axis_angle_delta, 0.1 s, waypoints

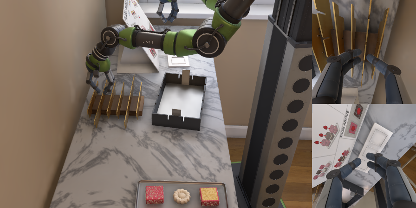R 278 -457 1020, 0 0 -100, -91 -42 0, 12, tips 0 -15 145, 12 14 146, -12 14 146. L 596 -34 933, -3 1 -100, 98 -18 -3, 12, tips 0 15 146, 12 -14 146, -12 -14 147. Base. Camera 535 1150 1725, -10 -80 -59, -99 13 0

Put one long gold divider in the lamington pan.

right position: 0.0 0.0 0.0; rotation: -0.28 0.95 0.09 0.5; gripper: 1.1; thumb: 0.0 0.0 0.0; index: 0.0 -0.2 0.0; middle: 0.0 -0.2 0.0
left position: 0.1 0.0 -1.7; rotation: 0.04 0.69 0.72 0.5; gripper: 1.2; thumb: 0.0 -0.1 -0.1; index: 0.0 0.0 0.0; middle: 0.0 0.0 0.0
base: 0.0 0.0 0.1
